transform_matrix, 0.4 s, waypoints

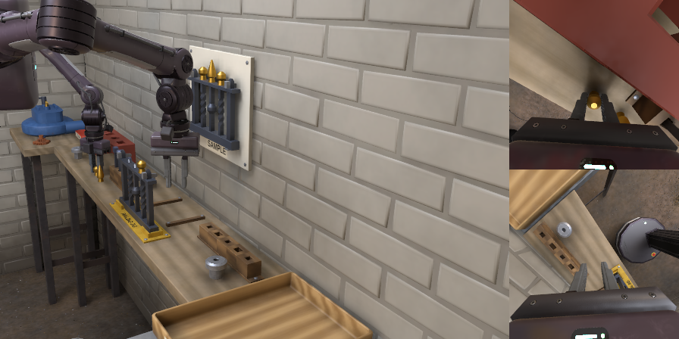R 431 -339 1040, 0 1 -100, -94 35 1, 26. L 309 431 841, 0 0 -100, 64 -77 0, 25. Base. Camera 159 -1477 1458, 37 88 -31, 93 -38 3
right matrix: -0.352 -0.936 -0.003 0.431 -0.936 0.352 0.008 -0.339 -0.006 0.005 -1.000 1.040; gripper: 0.026
left matrix: 0.770 0.638 0.000 0.309 0.638 -0.770 0.004 0.431 0.002 -0.003 -1.000 0.841; gripper: 0.025
base: 0.000 0.000 0.000

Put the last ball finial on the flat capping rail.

left matrix: 0.770 0.638 0.002 0.310 0.638 -0.770 0.004 0.427 0.005 -0.002 -1.000 0.863; gripper: 0.000
